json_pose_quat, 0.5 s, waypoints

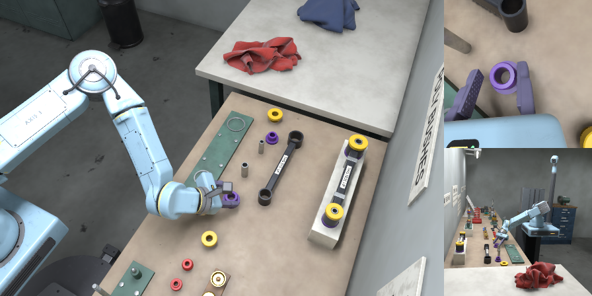R 429 -467 33, 57 -59 -57, -72 -69 -1, 48. Camera 58 -659 843, 51 30 -80, 46 -89 -4
{"arm": {"position": [0.429, -0.467, 0.033], "rotation": [0.178, 0.814, -0.351, 0.426], "gripper": 0.048}}

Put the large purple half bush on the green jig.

{"arm": {"position": [0.432, -0.465, 0.027], "rotation": [0.178, 0.814, -0.351, 0.427], "gripper": 0.042}}
